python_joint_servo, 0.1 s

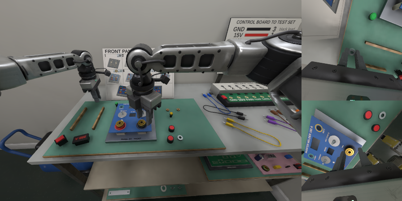R joints 105 14 -94 99 -76 88 129, 386 9 101, 0 0 -100, -72 -70 0, 39. L joints 101 31 -108 57 -75 85 -63, 583 265 55, 0 0 -100, -100 -7 0, 21. Torso joints 329. Base. Camera 127 -4 376, 80 -4 -60, -4 -100 0
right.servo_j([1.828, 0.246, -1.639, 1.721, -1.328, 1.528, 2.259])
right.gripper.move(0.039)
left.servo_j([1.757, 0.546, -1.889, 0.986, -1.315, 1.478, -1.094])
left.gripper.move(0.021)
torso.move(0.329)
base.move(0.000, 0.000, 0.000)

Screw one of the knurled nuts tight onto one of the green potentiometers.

right.servo_j([1.816, 0.325, -1.605, 1.791, -1.329, 1.563, 1.926])
left.servo_j([1.834, 0.571, -1.933, 1.142, -1.278, 1.470, -0.623])
left.gripper.move(0.012)
